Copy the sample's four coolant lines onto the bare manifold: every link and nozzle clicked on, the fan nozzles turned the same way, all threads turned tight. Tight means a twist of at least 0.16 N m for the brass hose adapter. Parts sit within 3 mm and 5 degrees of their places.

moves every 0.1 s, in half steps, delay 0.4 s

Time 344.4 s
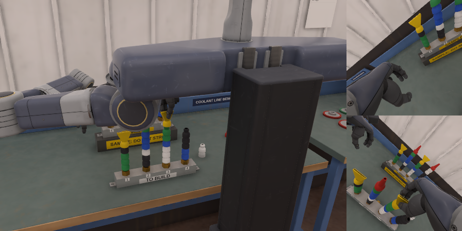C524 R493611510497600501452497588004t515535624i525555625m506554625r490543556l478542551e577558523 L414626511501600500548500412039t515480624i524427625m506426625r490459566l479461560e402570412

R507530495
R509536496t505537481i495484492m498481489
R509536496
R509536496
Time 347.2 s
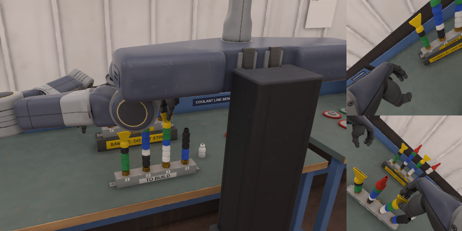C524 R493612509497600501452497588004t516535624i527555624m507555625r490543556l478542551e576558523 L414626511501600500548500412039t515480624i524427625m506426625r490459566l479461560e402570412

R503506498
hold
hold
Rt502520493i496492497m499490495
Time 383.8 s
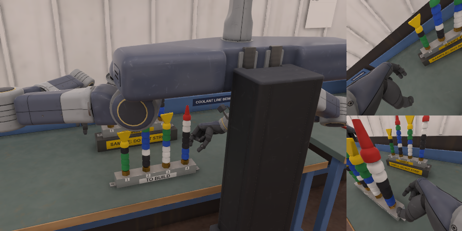C524 R522650523448577463442500582020t516522624i516570625m506543573r490540565l479539559e632595486 L415626511500600500548500412060t515491624i524415626m506415626r490459565l479461559e402567413

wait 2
R498500497
R484510487
R470520475
R466516473e481510518
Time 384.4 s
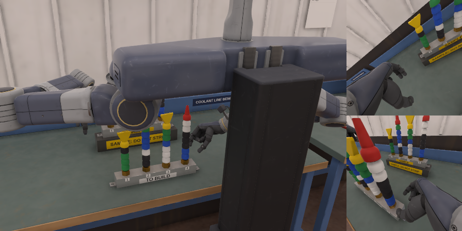C524 R522650523448577463442500582026t515518624i515575625m506543574r490540566l479539559e632595486 L415626511500600500548500412060t515491624i524415626m506415626r490459565l479461559e402567413

R471510476
R478504483
R486500488
R494498492
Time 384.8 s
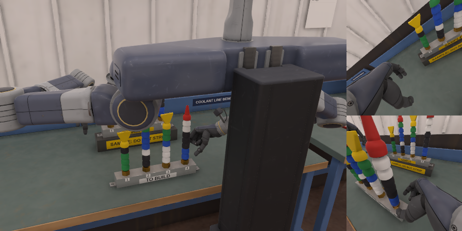C524 R516654519448577463442500582026t515518624i515575625m506543574r490540566l479539559e629597488 L415626511500600500548500412060t515491624i524415626m506415626r490459565l479461559e402567413

R499498496
R500498497
hold
hold
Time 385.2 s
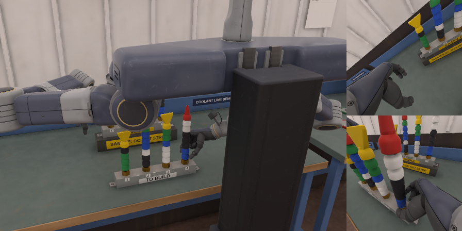C524 R513654517448577463442500582026t515518624i515575625m506543574r490540566l479539559e627600488 L415626511500600500548500412060t515491624i524415626m506415626r490459565l479461559e402567413

R497498500t500504500i500497500
R496496501t500505500i500496500
Rt500505500i500496500
Rt500504500i500496500
Rt500504500i500496500
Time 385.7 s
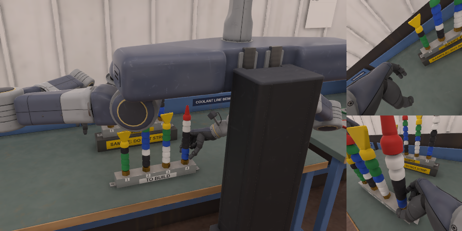C524 R512654517448577463442500582025t515519624i515575625m506543574r490540566l479539559e627600488 L415626511500600500548500412060t515491624i524415626m506415626r490459565l479461559e402567413

Ri500496500
Rt500504500i500496500
Rt500499500i500496500
Ri500496500
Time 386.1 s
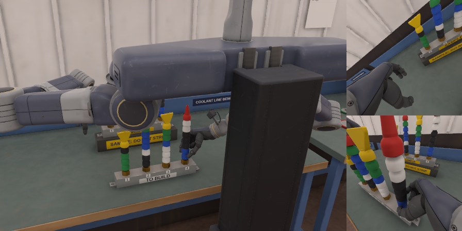C524 R512654517448577463442500582017t515524624i515570625m506543574r490540566l479539559e627600489 L415626511500600500548500412060t515491624i524415626m506415626r490459565l479461559e402567413

Ri500496500
Ri500495500
Ri500495500
Rt500502500i500499500
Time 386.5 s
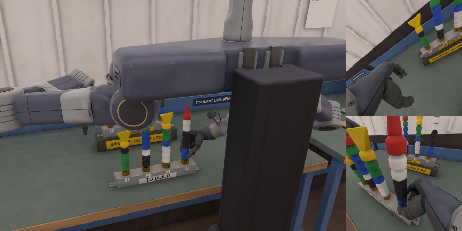C524 R512654517448577463442500582015t515525624i515566625m506543574r490540566l479539559e627600489 L415626511500600500548500412060t515491624i524415626m506415626r490459565l479461559e402567413

Rt501517496i502486495m500500498r500500499l500500499
Rt502528491i504476489m500500497r500500497l501500497
Rt503531489i505471487
Rt503531489i505471487m500500497r500500497
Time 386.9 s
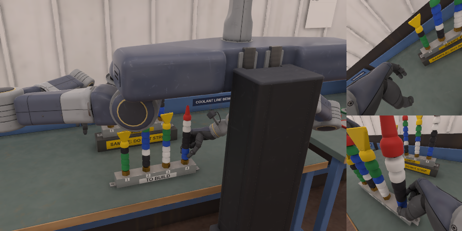C524 R512654517448577463442500582015t515523624i515563626m506543574r490540566l479539559e627600489 L415626511500600500548500412060t515491624i524415626m506415626r490459565l479461559e402567413

R502504499i506471487m500500497r500500497l501500498
R502508499m500500497l500500498
R502512496t504531488m500500497r500500497l500500498
R502518496499500498500t504535486i507468484m500500497r500500497l500500498
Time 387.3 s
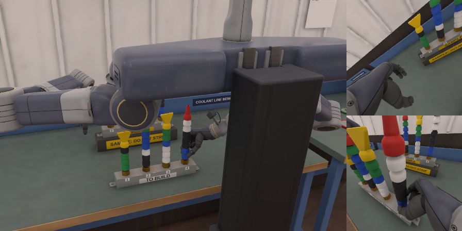C524 R512654517448577463442500582010t515527624i516561625m506543571r490540563l479539557e627600489 L415626511500600500548500412060t515491624i524415626m506415626r490459565l479461559e402567413

R503524498t503538483i507465481m500500497l500501498
R502526496t503539482i508464480m500500497r500501498l500501498
R502526496m500500497l500501498
R502522496r499501498
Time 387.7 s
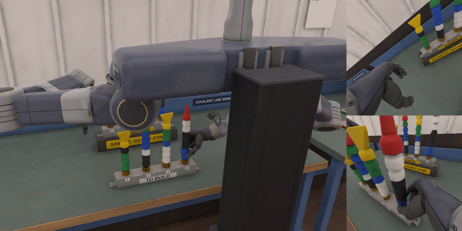C524 R512654517447576463442499582010t517527624i515561625m506544568r491540560l479539554e626600488 L415626511500600500548500412060t515491624i524415626m506415626r490459565l479461559e402567413

R502516496m500501498r499501499l500501499
R502508496
R502502496
R502498496r500502499l500501499
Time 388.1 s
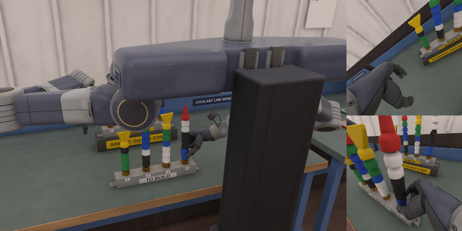C524 R512655517446576463442499582010t519527624i516561624m506544564r490541558l479540552e626601489 L415626511500600500548500412060t515491624i524415626m506415626r490459565l479461559e402568413

hold
hold
hold
R503498498
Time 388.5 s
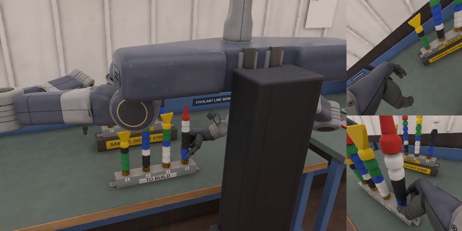C524 R511654517448577463442500582010t517527624i516561624m506545563r490541557l478541551e626601488 L414626511501600500548500412060t515491624i524415626m506415626r490459565l479461559e402568413

R503496498
hold
R503494498
hold
